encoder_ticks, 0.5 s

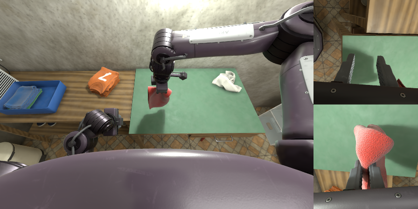R joints 102 16 -107 99 -72 -5 81, 492 -20 274, 24 1 -97, -97 -3 -24, 11. L joints -32 -1 3 143 -40 -88 -51, 337 191 212, 38 1 -93, 93 2 38, 38. Torso joints 826. Base. Head 0 60. Camera 121 1 760, 50 0 -87, 0 -100 0
3211,2235,828,3178,1226,1996,2969,11,1681,2039,2079,3678,1596,1043,1464,38,826,0,0,2048,2047,2731

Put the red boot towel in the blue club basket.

3211,2236,828,3178,1226,1995,2973,7,1681,2040,2078,3678,1596,1043,1466,38,826,20,143,2050,2048,2731
